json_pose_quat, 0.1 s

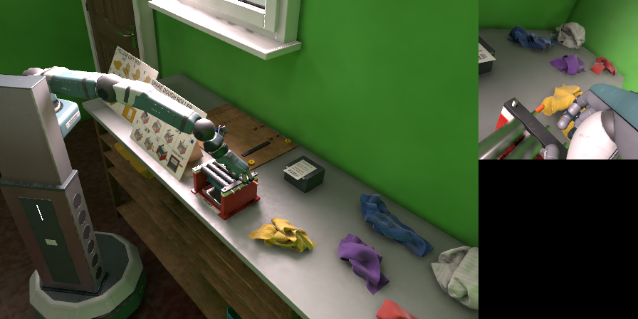R -111 -793 992, 18 -11 -98, -50 -87 0, 14, tips 18 26 107, 17 68 108, 6 44 74. Base. Camera -1194 -898 1890, 80 8 -59, 12 -99 2
{"arm": {"position": [-0.111, -0.793, 0.992], "rotation": [0.028, 0.961, -0.255, 0.103], "gripper": 0.014, "thumb": [0.018, 0.026, 0.107], "index": [0.017, 0.068, 0.108], "middle": [0.006, 0.044, 0.074]}, "base": [0.000, 0.000, 0.000]}

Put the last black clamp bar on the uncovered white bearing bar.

{"arm": {"position": [-0.111, -0.792, 1.009], "gripper": 0.015, "thumb": [0.018, 0.027, 0.107], "middle": [0.006, 0.044, 0.073]}}
